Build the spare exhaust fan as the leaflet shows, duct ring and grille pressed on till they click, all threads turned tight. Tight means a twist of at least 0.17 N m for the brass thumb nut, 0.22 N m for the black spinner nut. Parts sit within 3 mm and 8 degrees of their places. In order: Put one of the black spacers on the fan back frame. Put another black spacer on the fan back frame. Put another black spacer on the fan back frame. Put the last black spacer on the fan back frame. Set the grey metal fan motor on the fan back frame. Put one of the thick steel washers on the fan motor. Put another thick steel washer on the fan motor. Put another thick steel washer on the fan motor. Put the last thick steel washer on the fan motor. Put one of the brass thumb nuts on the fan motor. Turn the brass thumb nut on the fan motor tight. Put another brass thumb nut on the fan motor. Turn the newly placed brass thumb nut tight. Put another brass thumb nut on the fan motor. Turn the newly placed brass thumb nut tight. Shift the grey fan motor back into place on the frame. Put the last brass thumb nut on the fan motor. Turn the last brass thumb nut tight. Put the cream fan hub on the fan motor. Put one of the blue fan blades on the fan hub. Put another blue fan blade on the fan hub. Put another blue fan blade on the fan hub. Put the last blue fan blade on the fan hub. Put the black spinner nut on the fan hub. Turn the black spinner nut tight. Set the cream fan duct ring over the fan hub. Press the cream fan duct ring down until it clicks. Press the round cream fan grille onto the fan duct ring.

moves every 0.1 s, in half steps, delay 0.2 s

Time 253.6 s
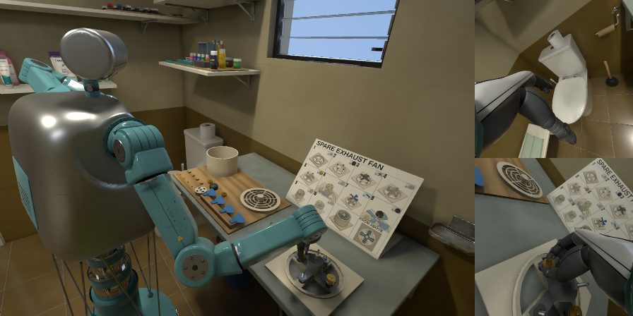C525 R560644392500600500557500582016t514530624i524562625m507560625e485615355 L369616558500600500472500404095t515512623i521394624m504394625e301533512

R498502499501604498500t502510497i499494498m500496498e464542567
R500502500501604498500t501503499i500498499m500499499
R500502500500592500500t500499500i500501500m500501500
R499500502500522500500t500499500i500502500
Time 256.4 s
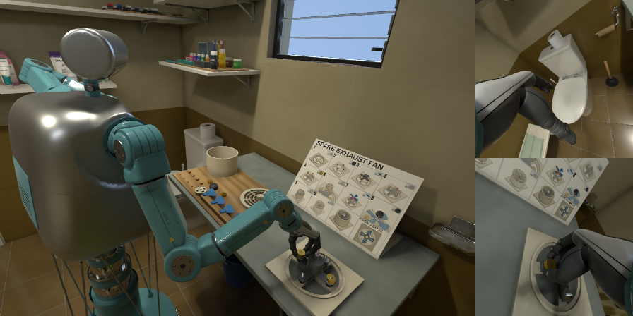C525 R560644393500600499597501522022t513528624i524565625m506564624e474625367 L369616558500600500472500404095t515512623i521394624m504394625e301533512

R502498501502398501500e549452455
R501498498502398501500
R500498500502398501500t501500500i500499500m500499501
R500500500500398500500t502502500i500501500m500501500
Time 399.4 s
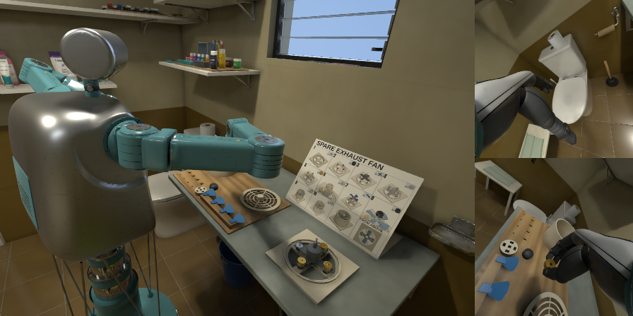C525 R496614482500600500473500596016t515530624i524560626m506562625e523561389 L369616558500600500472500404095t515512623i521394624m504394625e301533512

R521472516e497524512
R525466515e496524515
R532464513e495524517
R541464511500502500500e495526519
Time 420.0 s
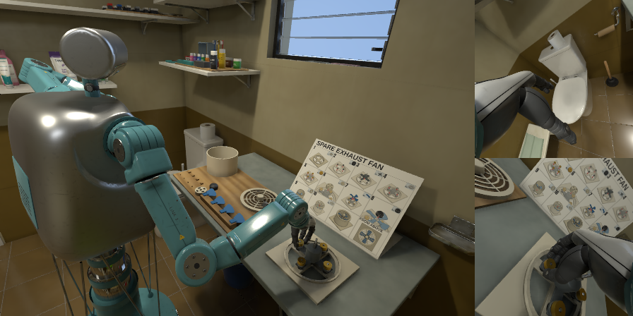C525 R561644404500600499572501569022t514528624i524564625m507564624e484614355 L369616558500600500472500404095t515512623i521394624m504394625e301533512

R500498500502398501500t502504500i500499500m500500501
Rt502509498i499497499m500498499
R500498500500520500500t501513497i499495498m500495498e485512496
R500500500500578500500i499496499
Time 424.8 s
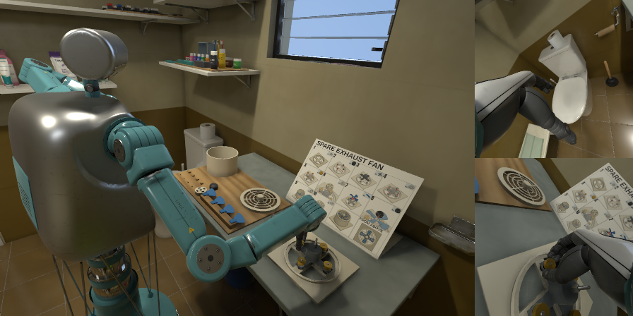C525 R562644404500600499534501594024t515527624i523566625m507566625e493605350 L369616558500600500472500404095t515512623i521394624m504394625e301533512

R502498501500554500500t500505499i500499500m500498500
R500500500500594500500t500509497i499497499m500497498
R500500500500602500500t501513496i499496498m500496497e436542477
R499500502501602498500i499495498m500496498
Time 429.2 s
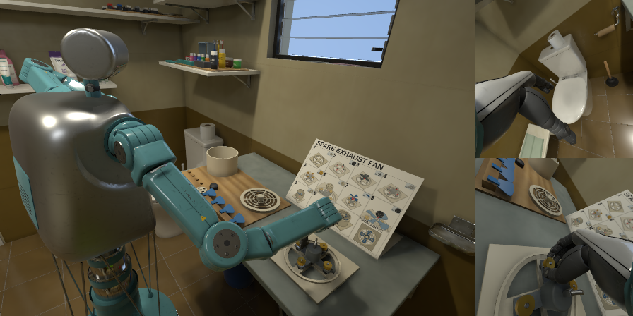C525 R562644404500600499517501599018t515530623i523563625m506563624e498598348 L370616558500600500471500404095t515512623i521394624m504394625e301533512

R499500502501604498500i500495499
R501500502501604498500
R501500502501604498500t502508498i499497499
R501500502501604498500t501503500i500499500m500499500
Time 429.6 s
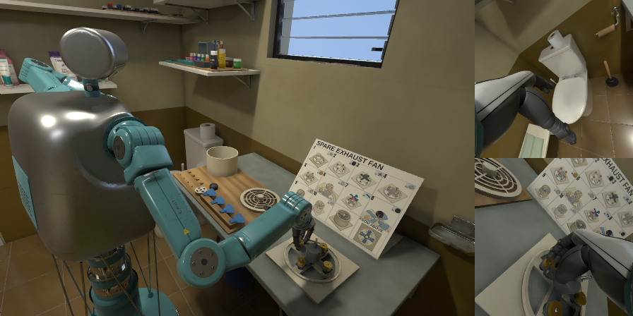C525 R562644404499600499578501562018t514530623i524563625m507563624e487606346 L369616558500600500472500404095t515512623i521394624m504394625e301533512

R501498502501598498500t500499500i500501500m500501500
R501498502501564498500i500502500m500502500
hold
hold
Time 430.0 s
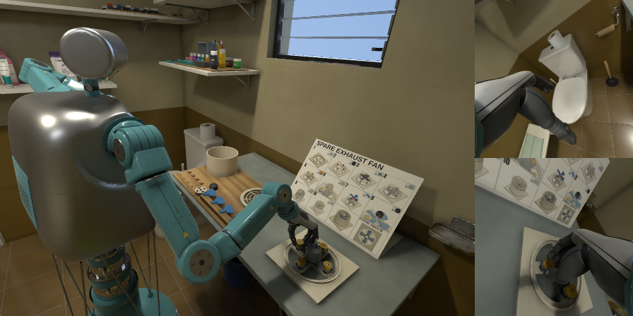C525 R562644404500600500600500495020t513529624i524563625m507563624e485616358 L369616558500600500472500404095t515512623i521394624m504394625e301533512

hold
hold
R502500499500460500500
R502500499499418502500
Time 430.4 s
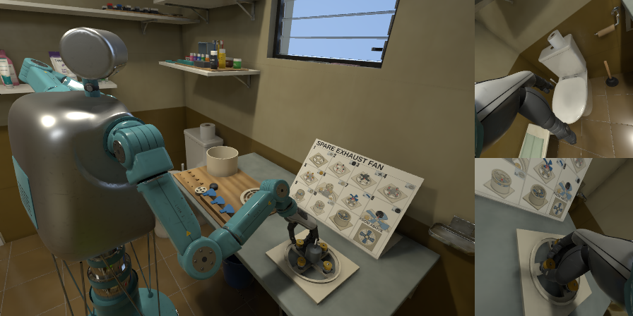C525 R562644404500600500599500484022t514528624i524565625m507564624e485617361 L369616558500600500472500404095t515512623i521394624m504394625e301533512

R501500498500400500500t501502499
R500500500500398500500
R500500500502398501500t500502499e523446452
R502498501502398501500
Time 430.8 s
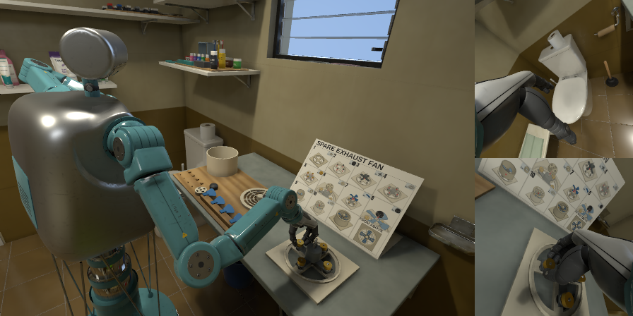C525 R562644404499600499592501538021t515528623i524565625m507564624e485611351 L369616558500600500472500404095t515512623i521394624m504394625e301533512

R502498501502398499500e545456495
R502498501502396499500t500497501i500499500m500499501
R499498502502396501500t501499501i500501500m500501501
R502496501502410501500t501505500i500498500m500498500
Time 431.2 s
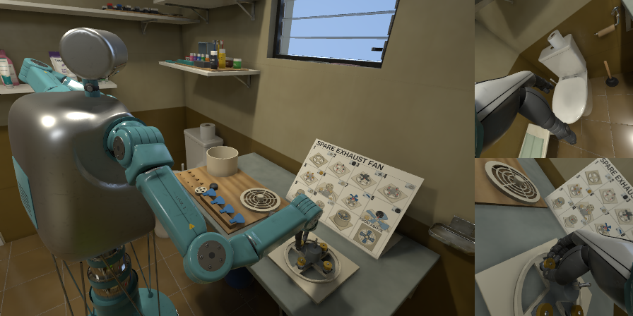C525 R561645404500600499543501590021t515529623i524565625m507564624e492601344 L369616558500600500472500404095t515512623i521394624m504394625e301533512

R502498501502480501500t501511498i499496499m499496498
R500500500500556500500t501512497i499495499m499495498e465514468
R498500499500594500500t500512497i499495499m500496499
R500500500500602500500e443528464
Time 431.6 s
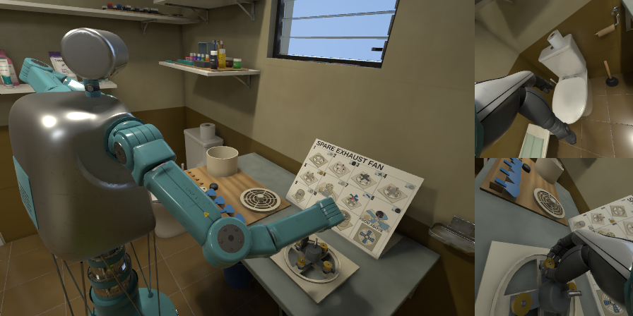C525 R562644404500600500508500600019t515529624i523563625m506562624e501595350 L370616558500600500471500404095t515512623i521394624m504394625e301533512

R499500502500604500500t502510498m500495499
R499500502501604498500t503511498i500495499e459546508
R500500500501602498500t503511497
R500500500501602498500t503509498i500496499m500497499
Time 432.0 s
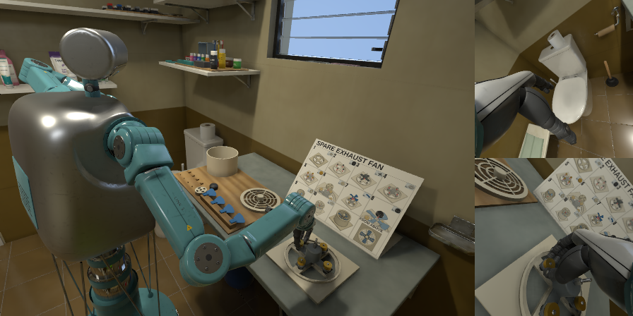C525 R562644404499600499573501569018t514530624i523562625m506562625e490601343 L369616558500600500472500404095t515512623i521394624m504394625e301533512

R502500501501602498500t501503499i499499499m500499499
R501500502501590498500t500499500i499501500m500501500
R501500502498522499500t500499500i499502500m500502500
R500500500498446499500t500498500i500503500m500502500
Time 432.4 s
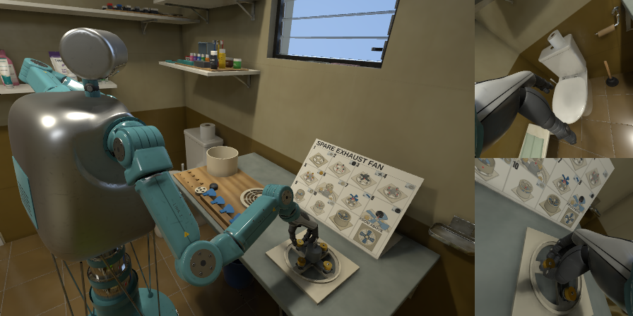C525 R562644404500600501600500503018t514529624i524562625m506562624e486612352 L369616558500600500472500404095t515512623i521394624m504394625e301533512

R501500498500406500500t500499500i500502500
R501500498500398500500m500501500
R500498500500398500500
R500498500502398501500m500502500e533446476
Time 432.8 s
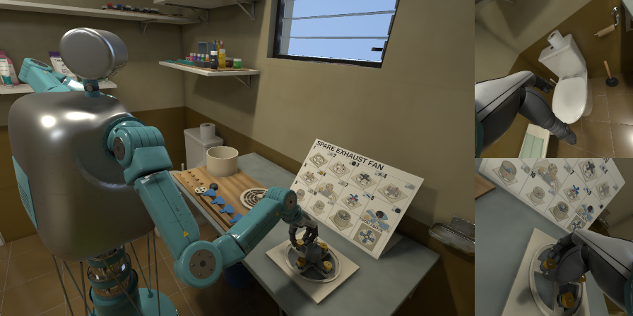C525 R562644404499600500592501538023t514527624i523565625m506564624e486609348 L369616558500600500472500404095t515512623i521394624m504394625e301533512

R502498501502398501500t501500500i500501500
R502500501502398501500t501503500i501500501m500499501
R502498501502398501500t501504500i501497501m500497501
R500498500502410499500
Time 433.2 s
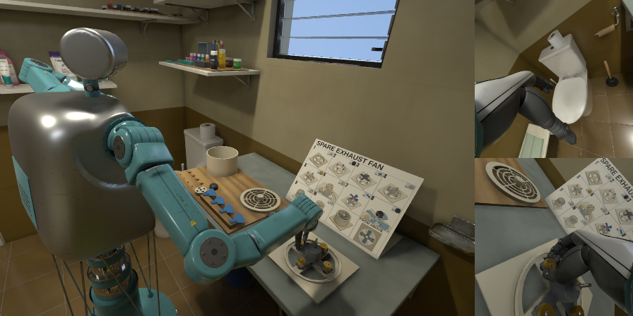C525 R562644404499600499543501590024t514527624i523566625m506566625e493598342 L369616558500600500472500404095t515512623i521394624m504394625e301533512

R500498500501478498500t501503499i499499499m500500499
R500500500500554500500t501508498i499499499m500499499e467512468
R500500500500594500500t501511497i499498498m500497498
R500498500500602500500t501511497i499496498
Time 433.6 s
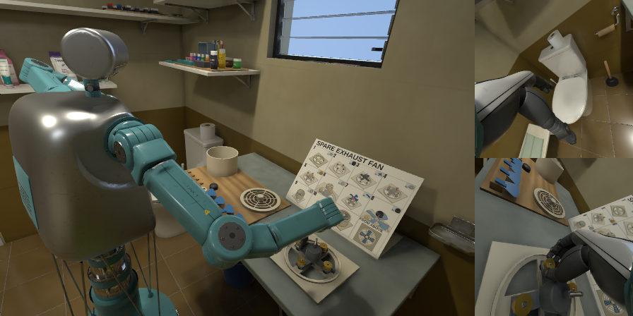C525 R562644404500600499509501600020t515529624i524564625m506564625e501593349 L370617558500600500472500404095t515512623i521394624m504394625e301533512

R499498502500602500500t502510497i499495498e454528479
R499498502501602498500t503510498i499494499m500496499
R501498502501604498500
R501498502501604498500t503508498i500496499m500497499
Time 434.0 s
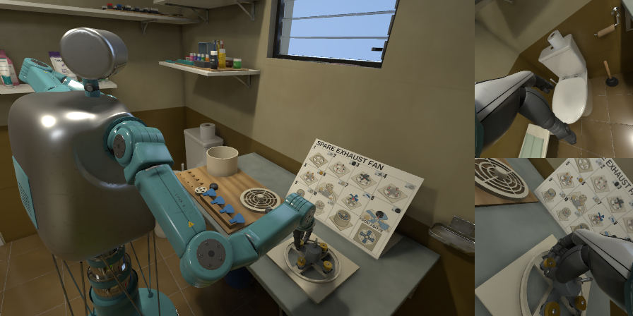C525 R561645404499600499572502569017t513531623i523564624m506563624e491597341 L369616558500600500472500404095t515512623i521394624m504394625e301533512

R501498502501604498500t501503499i500499499m500499499
R502498501501590498500t500500499i500501500m500501500
R501498502499522498500t500499500i500502500m500502500
R501498502498446499500
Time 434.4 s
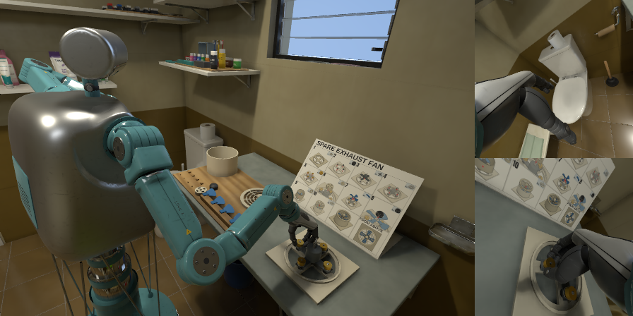C525 R561645404499600501600501503018t513530624i524564624m506562624e487608349 L369616558500600500472500404095t515512623i521394624m504394625e301533512

R502500501500406500500t501501500i500501500
R501500498500398500500i500499500
R500498500500398500500e522442458
R502498501502398501500
